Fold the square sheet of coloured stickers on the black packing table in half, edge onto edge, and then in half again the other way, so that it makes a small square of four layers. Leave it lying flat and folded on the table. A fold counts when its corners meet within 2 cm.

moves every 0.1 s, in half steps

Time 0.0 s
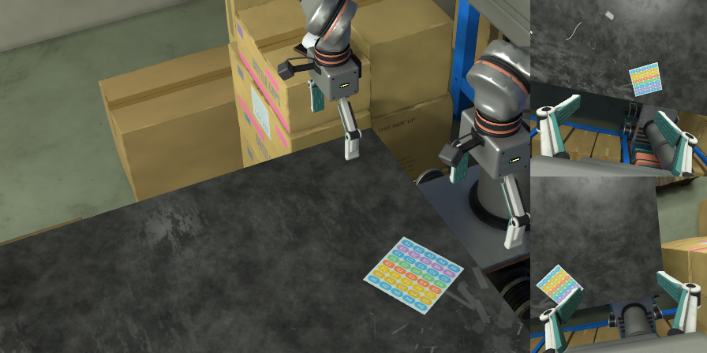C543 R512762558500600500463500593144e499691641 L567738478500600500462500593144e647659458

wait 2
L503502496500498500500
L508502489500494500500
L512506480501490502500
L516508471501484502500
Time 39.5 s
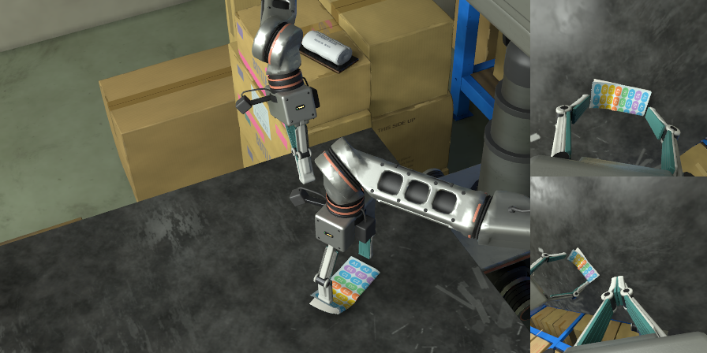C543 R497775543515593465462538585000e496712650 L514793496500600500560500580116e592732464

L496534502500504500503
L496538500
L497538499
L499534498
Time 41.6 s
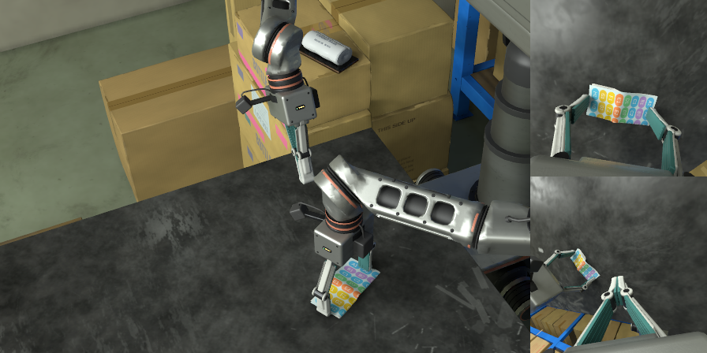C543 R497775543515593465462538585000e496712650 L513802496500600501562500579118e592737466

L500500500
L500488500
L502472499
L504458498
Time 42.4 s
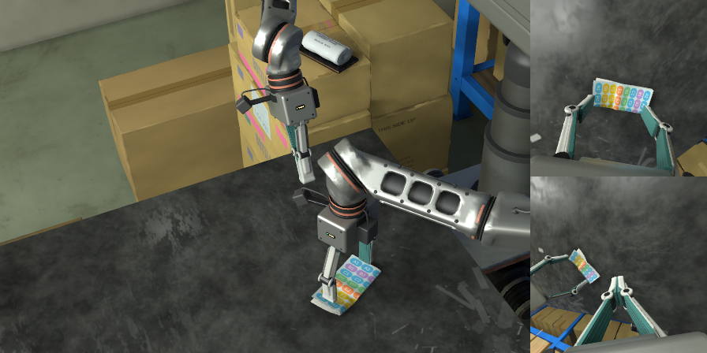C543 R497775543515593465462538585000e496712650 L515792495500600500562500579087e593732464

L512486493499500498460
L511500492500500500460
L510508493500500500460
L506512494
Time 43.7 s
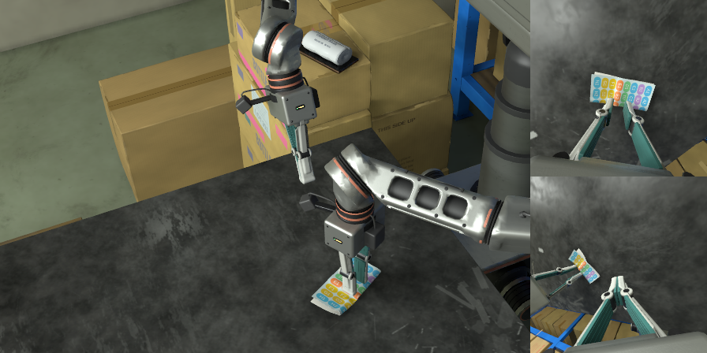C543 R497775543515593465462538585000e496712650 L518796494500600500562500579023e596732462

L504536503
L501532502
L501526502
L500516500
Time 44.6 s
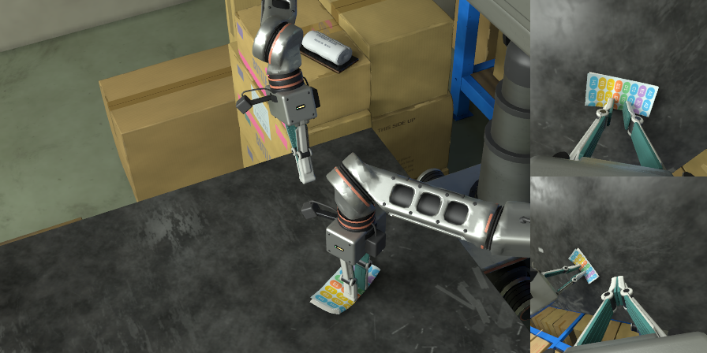C543 R497775543515593465462538585000e496712650 L518800494500600500562500578018e596735463

hold
hold
L502510499
hold
hold
L502514499
L502518499
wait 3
L502518499499500498496
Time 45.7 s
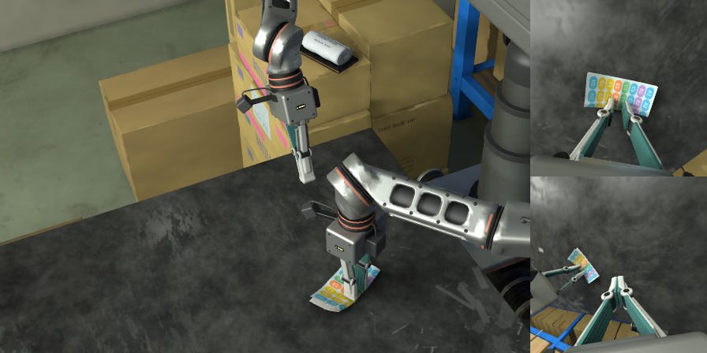C543 R497775544515593465462538585000e496712650 L518800494499600500562500578018e597735463

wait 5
L502518499
hold
hold
L502504499
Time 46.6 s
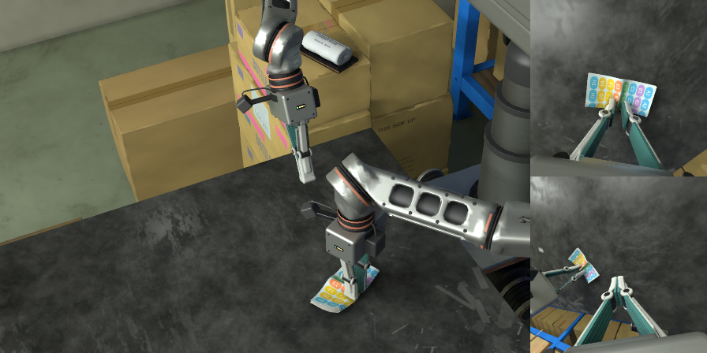C543 R497775544515593465462538585000e496712650 L518800494500600500562500578014e596735463

L502490499
L502472499
L500456500500500500531e497482495
L496448502
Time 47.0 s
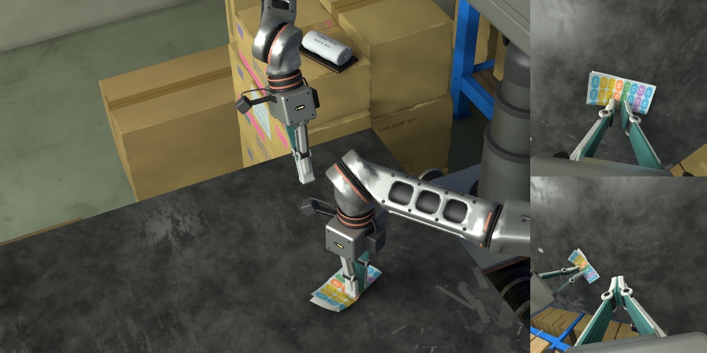C543 R497775543515593466462538585000e496712650 L518797494500600500562500578014e596733462

L493456504500500500540
L489468506500500500540
L487482509500500500540
L487500509500500500540
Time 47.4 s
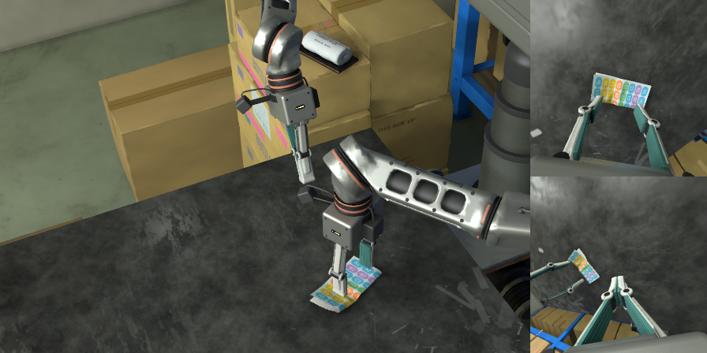C543 R497775543515593465462538585000e496712650 L517791495500600500562500578078e594731462

L487512509500500500537
L490514507
L493512504
L496506502
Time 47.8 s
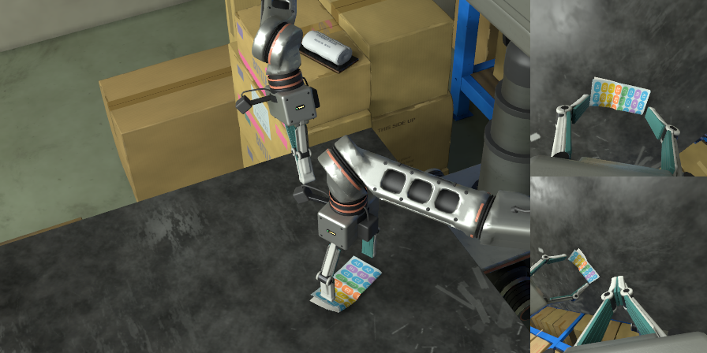C543 R497775543515593465462538585000e496712650 L515793496500600500562500578115e593732464

hold
hold
hold
L496512502500504500500
L495522503500508500500
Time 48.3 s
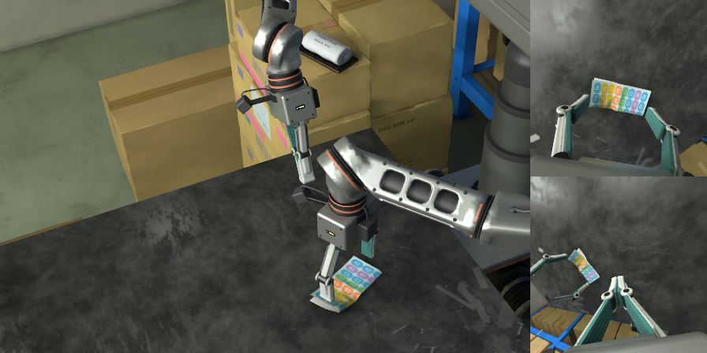C543 R497775543515593465462538585000e496712650 L515793496500600500562500578115e592732464

L495534503500508500500
L496538502
L498536501
L500534500
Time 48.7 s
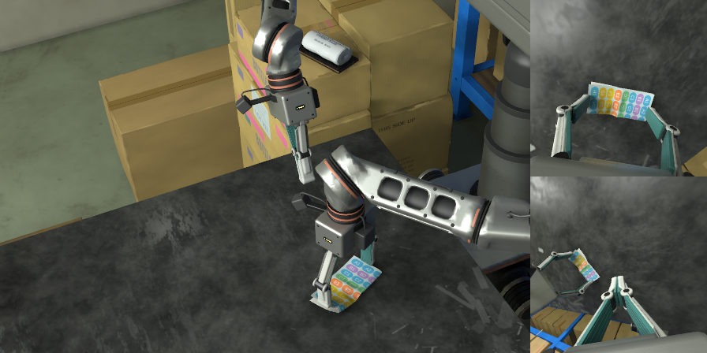C543 R497775543515593465462538585000e496712650 L514799497500600500565500576115e592735466

L499528498
L499522498
hold
hold
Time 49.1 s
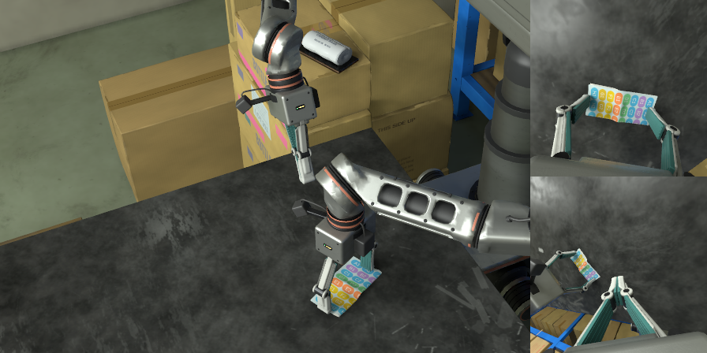C543 R497775543515593465462538585000e496712650 L514802496500600500565500576116e592737466

hold
hold
L502504499500500500493
hold
hold
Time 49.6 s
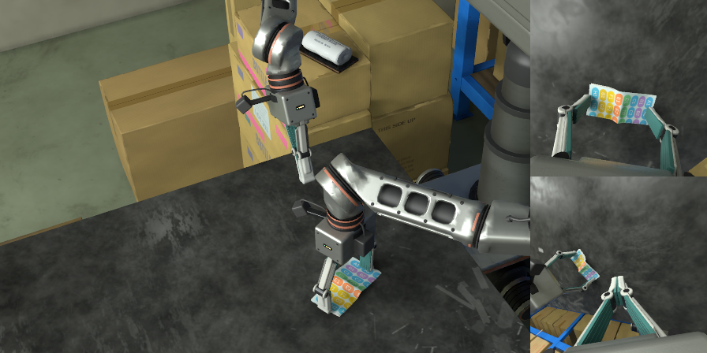C543 R497775543515593465462538585000e496712650 L514802496500600501565500576109e592737466

hold
L503506501498500501495
hold
L502506499
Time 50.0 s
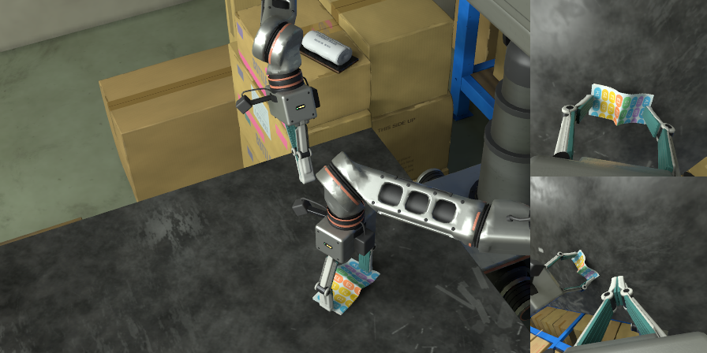C543 R497775543515593465462538585000e496712650 L514802497500600500565500576105e592737466

hold
hold
hold
L502502499499500498496
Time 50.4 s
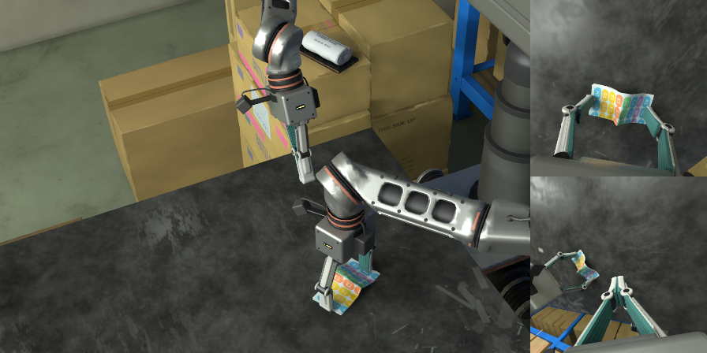C543 R497775543515593465462538585000e496712650 L514802497500600500565500576105e592737466

L502496499499500498490
L502492499
L502490499500500500490
L500490500500500500490
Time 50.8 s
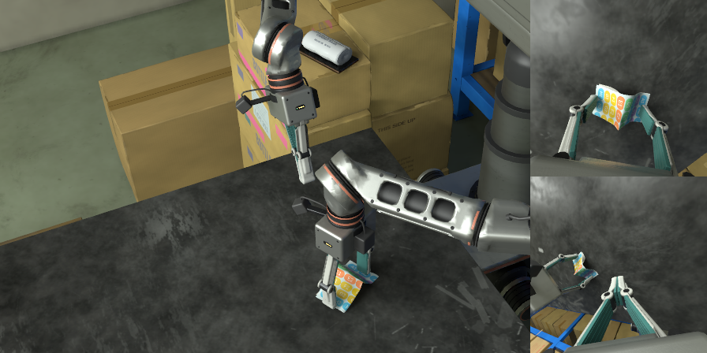C543 R497775543515593465462538585000e496712650 L514800496500600500565500576086e592736466

L500488500500500500490
L500488500500500500490
L500490500500500500490
L500490500500500500490
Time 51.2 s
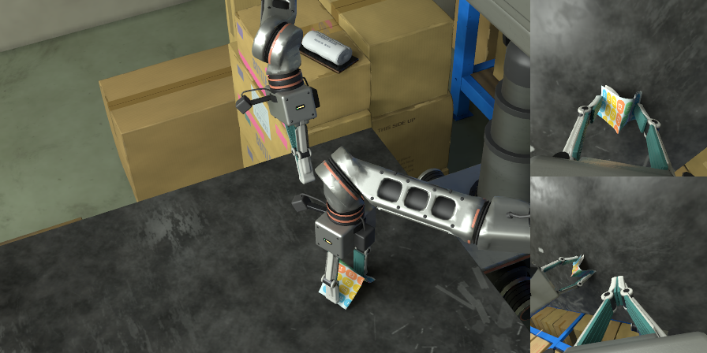C543 R497775543515593465462538585000e496712650 L514799497500600500565500576066e592735465

L500492500500500500490
L500492500500500500490
L500494500500500500490
L500496500500500500490
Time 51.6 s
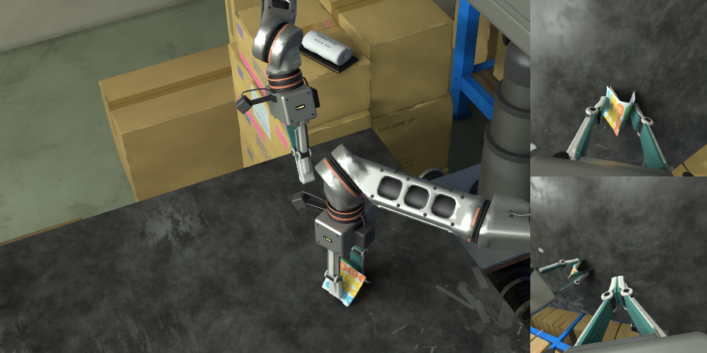C543 R497775543515593465462538585000e496712650 L514797497500600500565500576046e592734465

L500498500500500500490
L500500500500500500491
L500500500500500500490
L500500500500500500490
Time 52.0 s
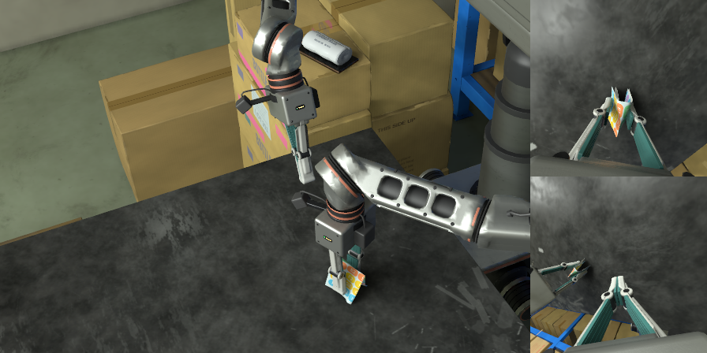C543 R497775543515593465462538585000e496712650 L514797497500600500565500576027e592734465

L500500500500500500490
hold
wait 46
L500500500500500500490
L500502500
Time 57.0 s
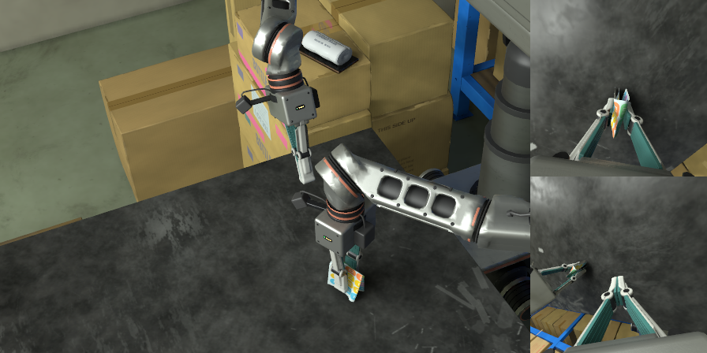C543 R497775543515593465462538585000e496712650 L514797497500600500565500576020e592734465

L500502500500500500540
L500502500500500500540
L500502500500500500540
L500502500500500500540
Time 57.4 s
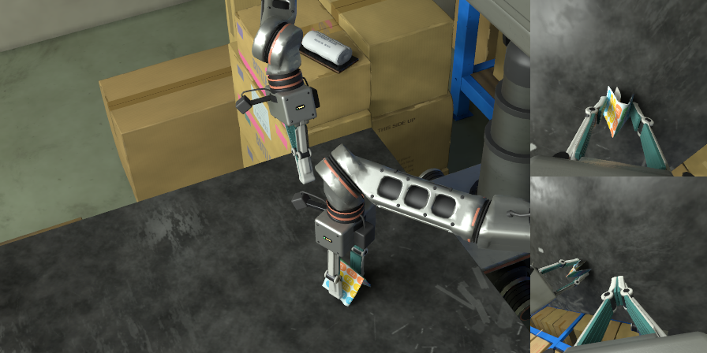C543 R497775543515593465462538585000e496712650 L514797497500600500565500576050e592734465

L500500500500500500529
L500500500
hold
hold
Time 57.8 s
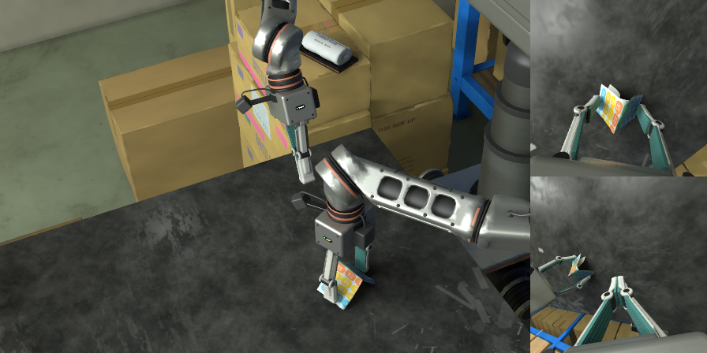C543 R497775543515593465462538585000e496712650 L514797497500600500565500576080e592734465

L500494500
L500480500
L500476500
L500480500
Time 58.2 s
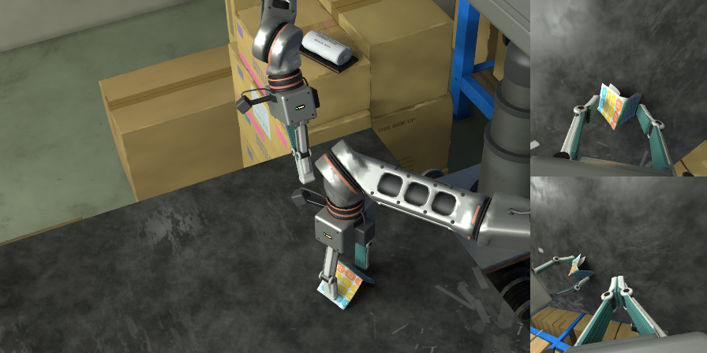C543 R497775543515593465462538585000e496712650 L514795497500600500565500576080e592733465

hold
hold
hold
L500492500500500500480
L500486500500500500464
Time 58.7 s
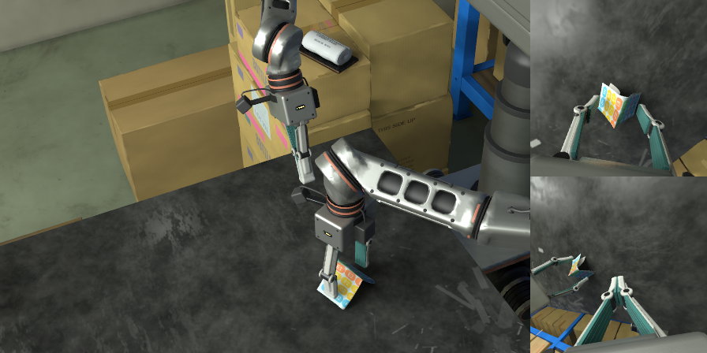C543 R497775543515593465462538585000e496712650 L514794497500600500565500576080e592732465

L500484500
L500488500500500500460
L500490500
L500490500500500500490
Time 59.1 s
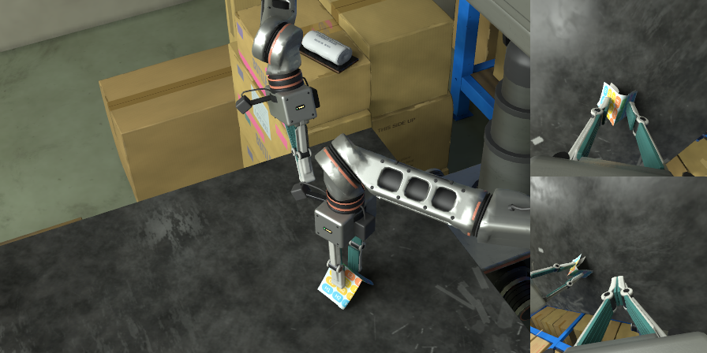C543 R497775543515593465462538585000e496712650 L514792497500600500565500576036e592731464

L500490500500500500490
L500492500500500500493
L500492500
L500494500500500500490
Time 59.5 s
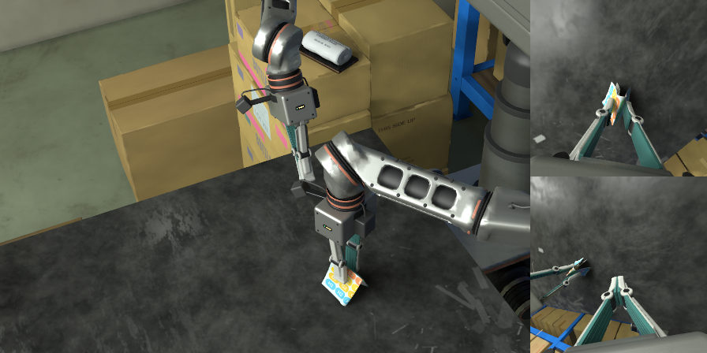C543 R497775543515593465462538585000e496712650 L514790496500600500565500576018e591730464

L500494500500500500492
L500496500500500500492
L500498500500500500495
L500502500
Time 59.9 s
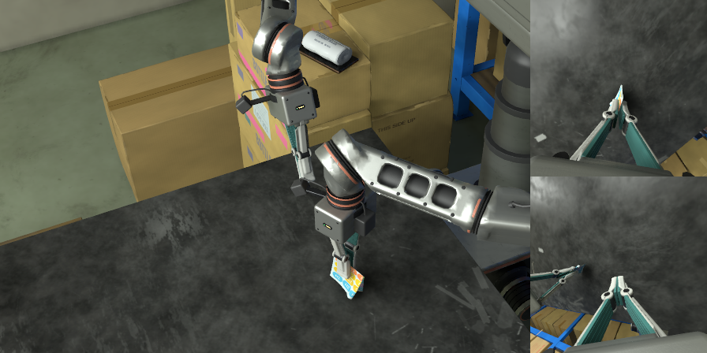C543 R497775543515593465462538585000e496712650 L514789496500600500565500576002e591730464

hold
L500504500
hold
hold
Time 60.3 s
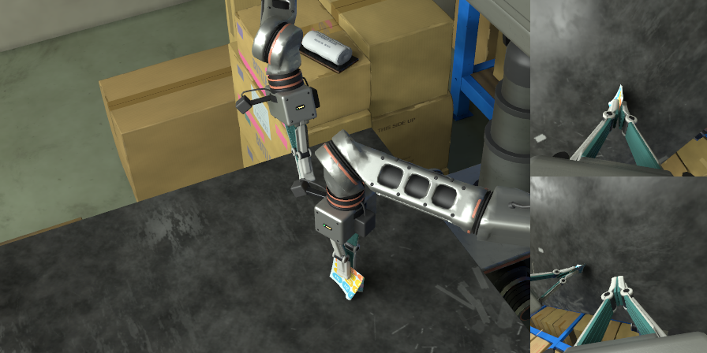C543 R497775543515593465462538585000e496712650 L514790496500600500565500576002e591730464

hold
L507498508488500511500
L512494514475500521500
L517496518465500528500e523514492
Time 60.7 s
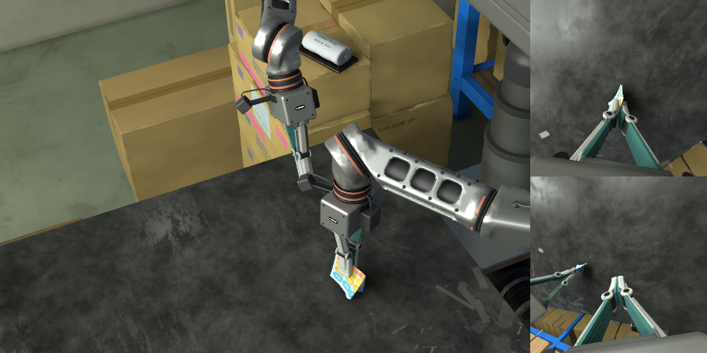C543 R497775543515593465462538585000e496712650 L515789498493599492565511576002e593730463

L517498518463500532500
L516504521461500533500
L515508519461500533500
L515510519461500533500
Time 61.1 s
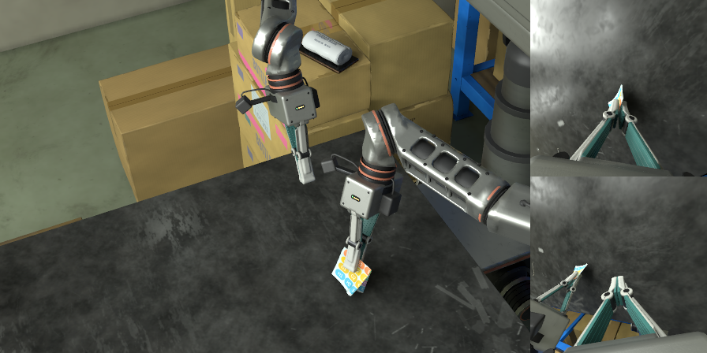C543 R497775543515593465462538585000e496712650 L518790501475592471560539570002e596733463

L515510519461502533500
L515514519461502533500
L514514517461500533500
L512516518461500533500
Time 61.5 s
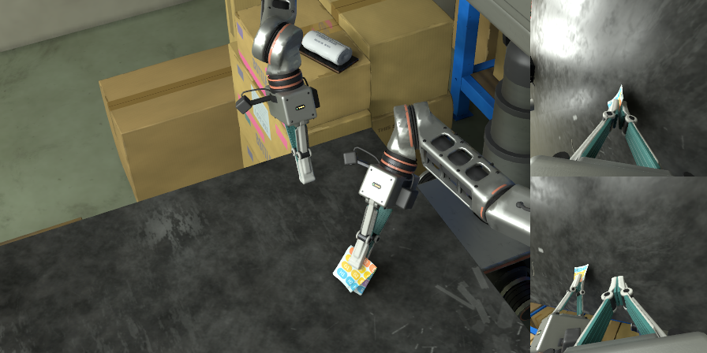C543 R497775543515593466462538585000e496712650 L520792503459577452550563559002e595739465

L511520517461500533500
L510522515461500533500
L509520513461500533528
L507506508467500527500
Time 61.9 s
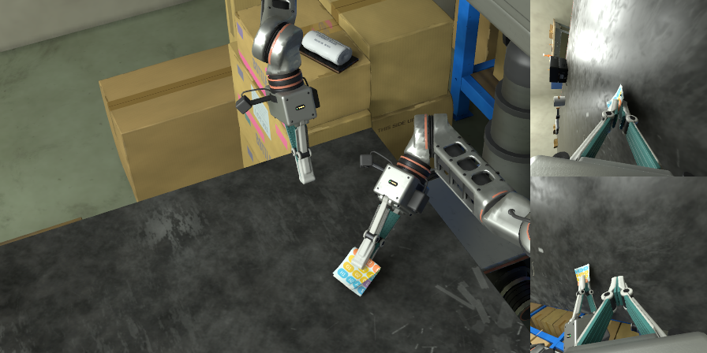C543 R497775543515593466462538585000e496712650 L522796506446556437537583543012e595748471

L501488502477500520540
L493474492489500508539
L488470486500500500540
L484470479510500493536e491456475
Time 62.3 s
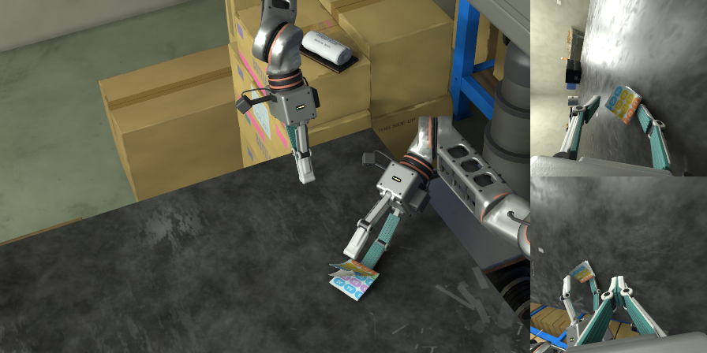C543 R497775543515593465462538585000e496712650 L521792504443549434532587537093e595751473

L482478476518500483539e491442466
L478482471525500479500
L479492475530500475500
L489502488530500475500
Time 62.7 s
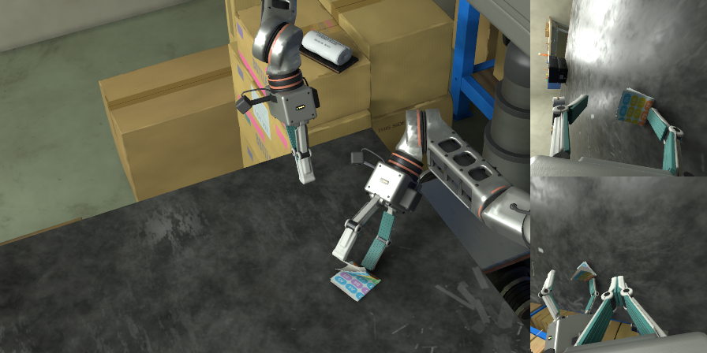C543 R497775543515593465462538585000e496712650 L517789500450564441542577548122e594742468

L502508504531500477500
L515514519531500477500
L522514527529500478500
L524510532527502478500
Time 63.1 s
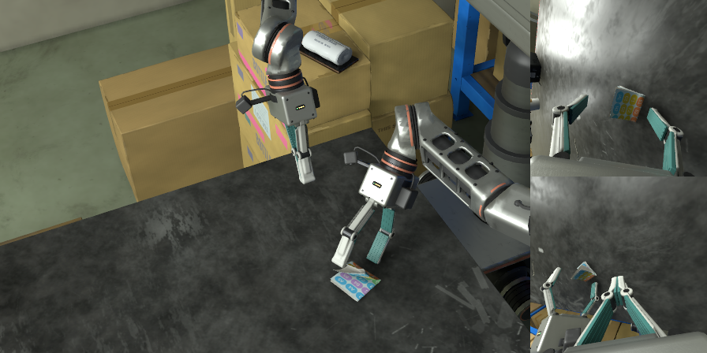C543 R497775543515593465462538585000e496712650 L520791503460579453551562560122e595738465

L527504533525498479500
L523492526523486488500
L517480518521472493500
L511474512520462498500
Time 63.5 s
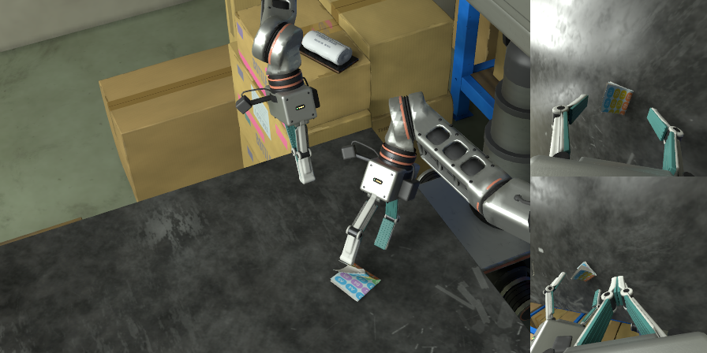C543 R497775543515593465462538585000e496712650 L523790507469587461549550572122e594735465

L507474510518458499500
L507474510516456500500
L509476509516454500500
L509480509517454502500
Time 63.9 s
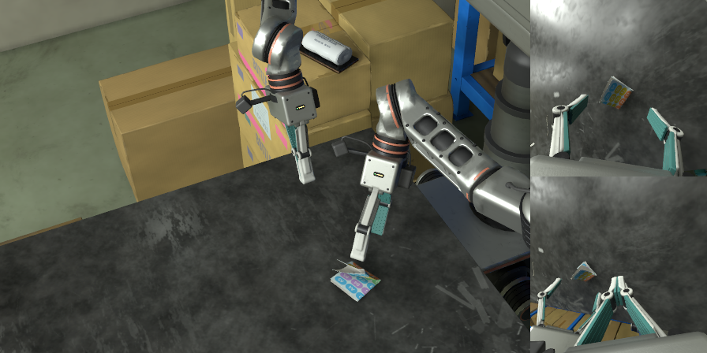C543 R497775543515593465462538585000e496712650 L525786509479590463529542586122e589729465

L510482510517454502494
L510484510519456501500
L508486511519456501488
L508488511519456501500
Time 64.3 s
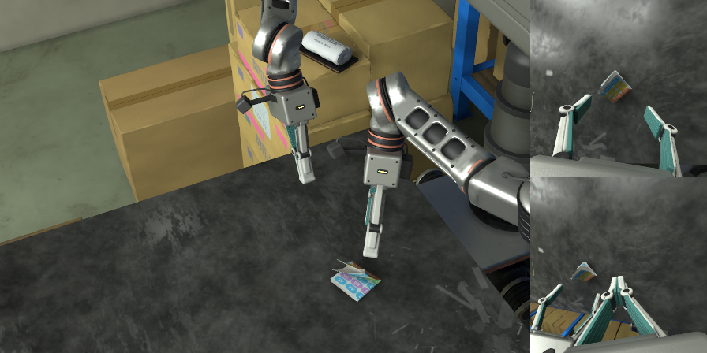C543 R497775543515593465462538585000e496712650 L526783510486594468506533594110e587724465

L509490509516456500494
L509492509516456500500
L507494510516456500494
L507496510517454502500
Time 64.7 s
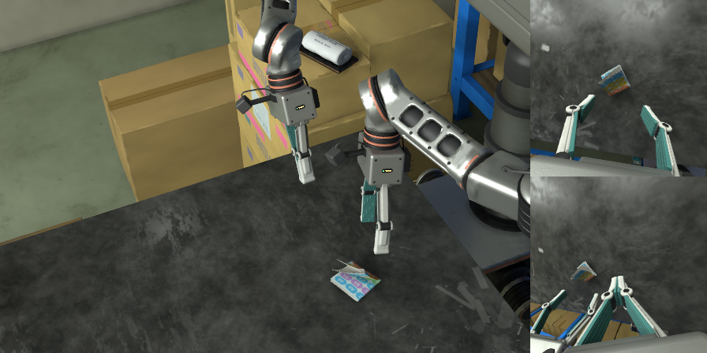C543 R497775543515593465462538585000e496712650 L528782512493597475481524595098e587720464

L507498508519454501494e508496493
L506498506519456501500
L506498506519456501494
L503500505517456502500
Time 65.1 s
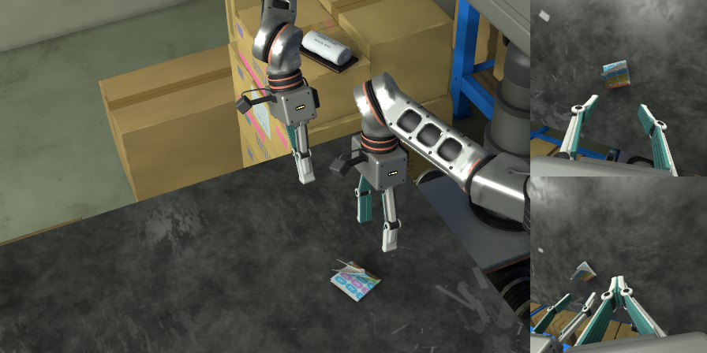C543 R497775543515593465462538585000e496712650 L529782513498599484457514589086e588719463

L503498505517456502500
L500500504517456502500
L502500504517456502500
L501500502517456502500
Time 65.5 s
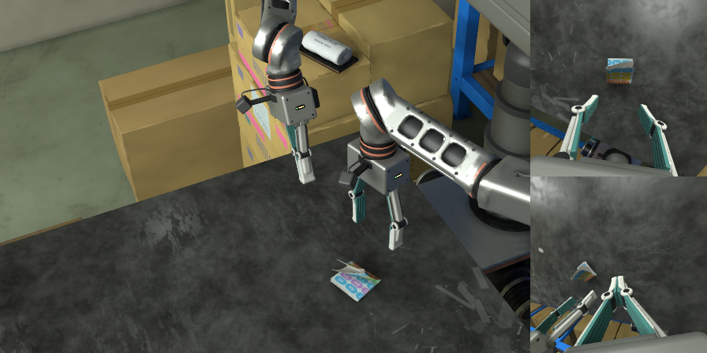C543 R497775543515593465462538585000e496712650 L529782514500600493436505577086e590719461

L501500502517458502500
L501500502513470502500
L500500500507482501500
hold
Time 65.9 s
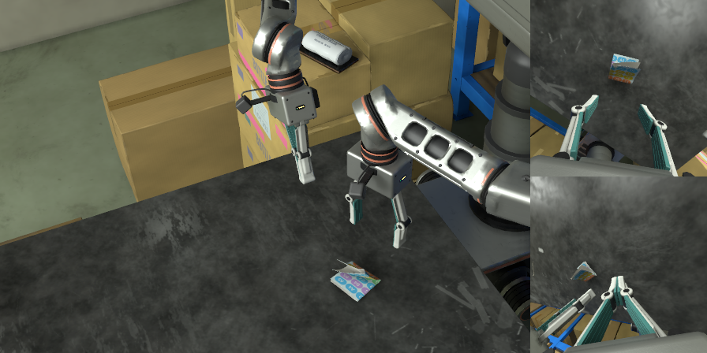C543 R497775543515593465462538585000e496712650 L529782514500600500424500565086e593719460

L498500501
hold
hold
L494506489500504500466e504512500
L488514477500506500500e507518501
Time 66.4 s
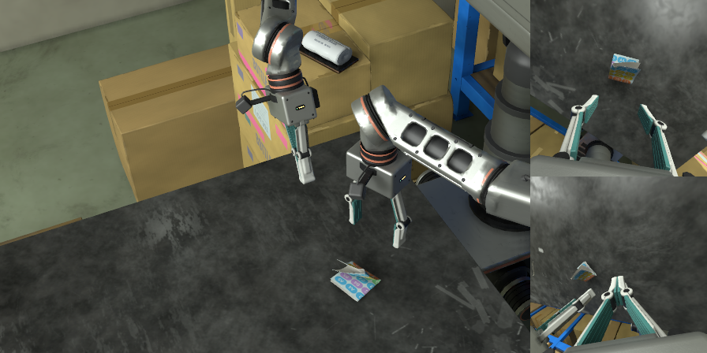C543 R497775543515593465462538585000e496712650 L529782514500600500424500565086e593719460

L485524472500506500500e507524501
L485532472500506500500
L486538478500506500500
L488540482500506500500
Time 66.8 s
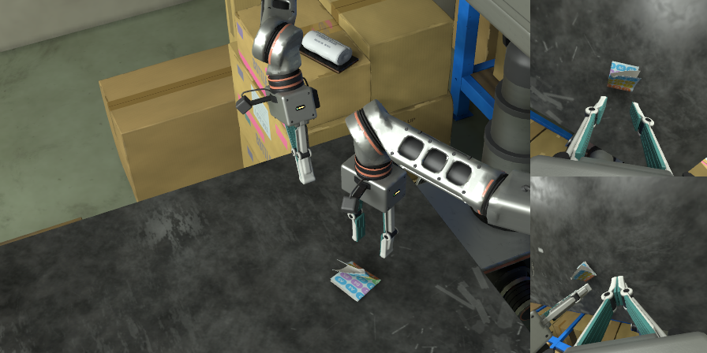C543 R497775543515593465462538585000e496713650 L526787509500600500427500568052e594723460

L488546486500506500500
L489550488
L490548490
L491544491
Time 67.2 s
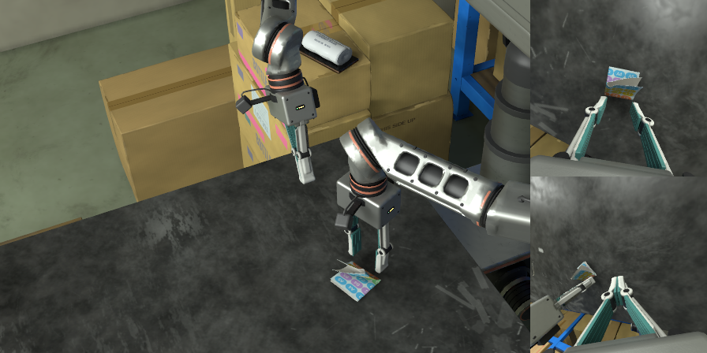C543 R497775543515593465462538585000e496712650 L524794507501600500428500570052e594727461

L493536492
L495532496
L497526495
L499520498
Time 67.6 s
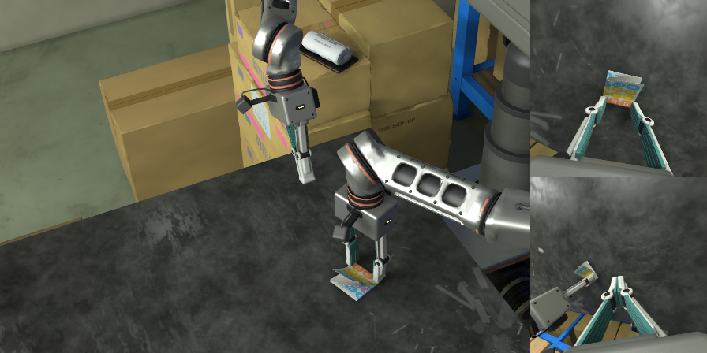C543 R497775543515593465462538585000e496712650 L523800506501600500428500570052e595730462

hold
L500510500
L502498499
L502484499
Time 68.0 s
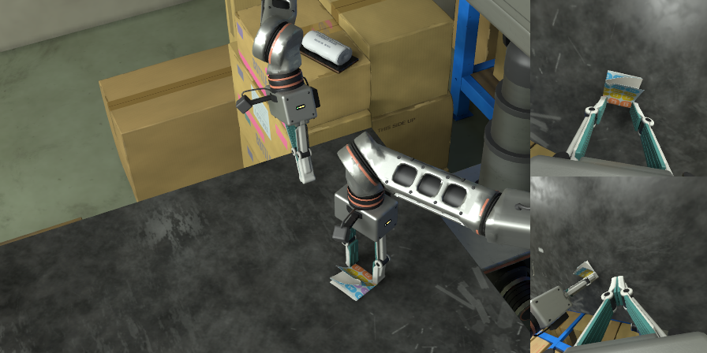C543 R497775543515593465462538585000e496713650 L523800506500600500428500570052e595731462

L502466499
L501450502
L500440500
L499440498
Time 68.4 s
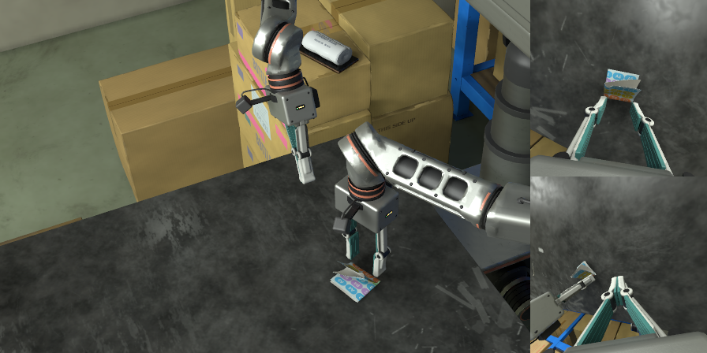C543 R497775543515593465462538585000e496712650 L523793506500600500428500570052e594727461

L498456496
hold
hold
hold
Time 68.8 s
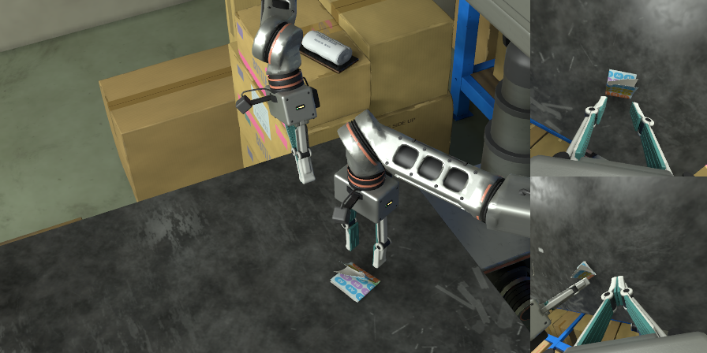C543 R497775543515593465462538585000e496712650 L523788506500600500428500570052e594723460

hold
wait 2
L488488486
L478480473
L469482464e493498504
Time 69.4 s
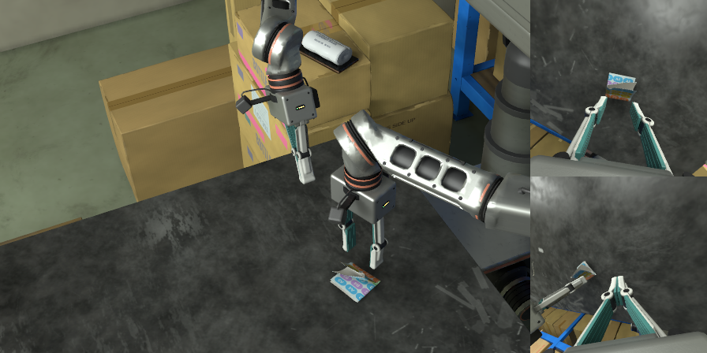C543 R497775543515593465462538585000e496712650 L521786503500600500428500570052e593722460

L469498464
L474518473
L482532480
L493542492
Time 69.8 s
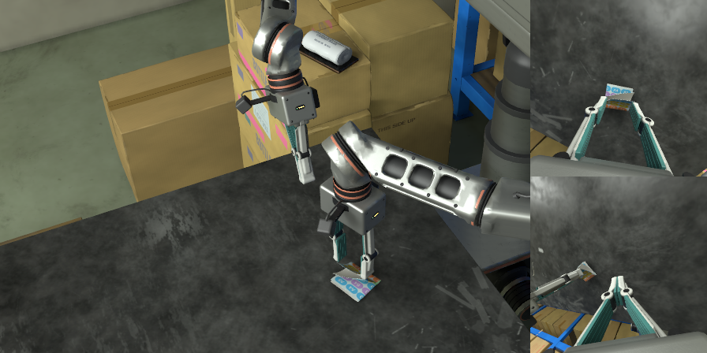C543 R497775543515593465462538585000e496712650 L517789499501600500428500570052e592724461

L501548502
L502548504
L500544500
L498538496
